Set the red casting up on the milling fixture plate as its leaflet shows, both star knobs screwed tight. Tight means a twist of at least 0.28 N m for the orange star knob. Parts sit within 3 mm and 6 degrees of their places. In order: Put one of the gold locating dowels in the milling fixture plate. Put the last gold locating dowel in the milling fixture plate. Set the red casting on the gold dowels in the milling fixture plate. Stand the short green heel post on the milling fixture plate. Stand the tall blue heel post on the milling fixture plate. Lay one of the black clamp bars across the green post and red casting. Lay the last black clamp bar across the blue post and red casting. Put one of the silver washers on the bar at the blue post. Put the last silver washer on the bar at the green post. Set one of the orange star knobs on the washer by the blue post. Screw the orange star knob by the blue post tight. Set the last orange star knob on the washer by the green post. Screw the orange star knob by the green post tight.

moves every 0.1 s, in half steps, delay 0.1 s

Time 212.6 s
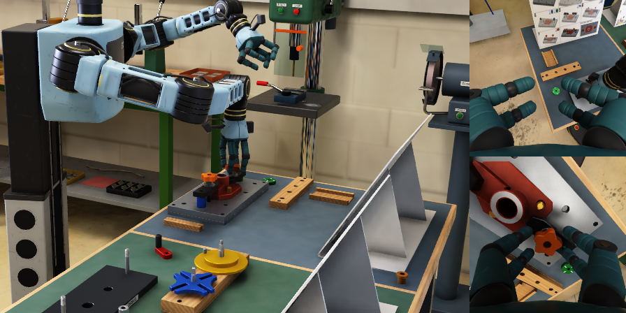C517 R505639701500600500467500594040t519472631i519528631m481529631r481471631e478579629 L527577744554567448431500428029t519523609i519477609m481477609r481522609e439565815

R498500498500356500500
R498500498500352500500
R498498498500352500500
R498498498500352500500
R496498498502352500500
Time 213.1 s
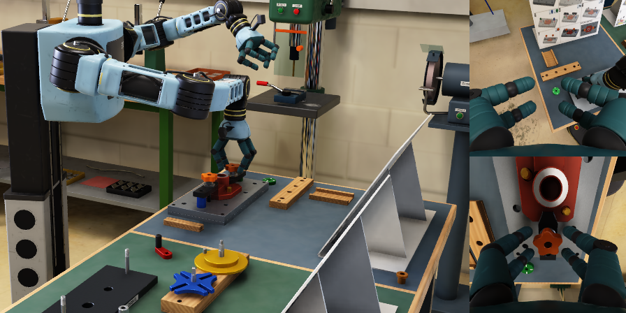C517 R505639700500600499405500530040t519472631i519528631m481529631r481471631e479576629 L527577744554567448431500428029t519523609i519477609m481477609r481522609e439565815

R498498498502350500500
R498498498500350500500
R498498498500350500500
R498500498500352500500
R498500498500352500500
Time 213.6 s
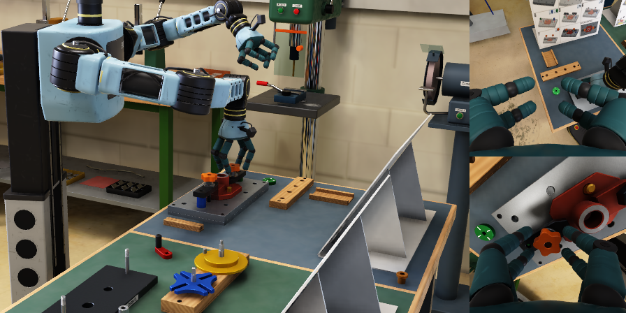C517 R505639700500600500425500434040t519472631i519528631m481529631r481471631e479574629 L527577744554567449431500428029t519523609i519477609m481477609r481522609e439565815

R498500498500352500500
R496498498500350500500
R496498498502350500500
R496498498502350500500
R498498498502350500500t500506500i500494500m500494500r500506500
